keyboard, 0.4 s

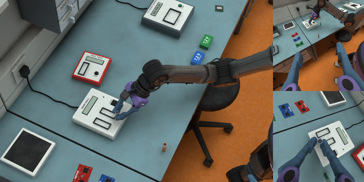R -22 1272 739, -56 78 -28, -44 0 90, 12. L 306 1098 392, -45 55 71, 77 -16 62, 100. Camera 1374, 3 84 55, 100 -3 0

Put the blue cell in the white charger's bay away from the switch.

R> a29 f3 w4 e1 x12
